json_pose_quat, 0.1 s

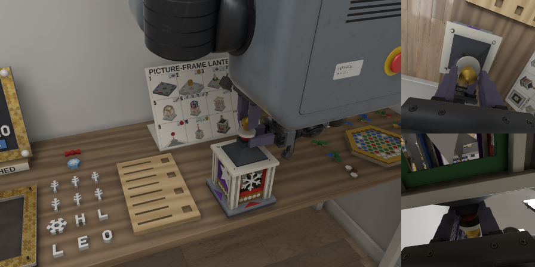R 241 -26 211, 1 100 0, -100 1 0, 35. L 241 -16 272, 0 0 -100, 100 6 0, 39. Base. Camera -429 420 749, 76 -34 -55, -40 -92 2
{"right": {"position": [0.241, -0.026, 0.211], "rotation": [0.505, -0.498, 0.500, 0.497], "gripper": 0.035}, "left": {"position": [0.241, -0.016, 0.272], "rotation": [0.001, -0.684, -0.730, 0.002], "gripper": 0.039}, "base": [0.000, 0.000, 0.000]}

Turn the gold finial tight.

{"right": {"gripper": 0.028}, "left": {"position": [0.241, -0.015, 0.272], "rotation": [0.001, -0.495, -0.869, 0.002], "gripper": 0.026}}
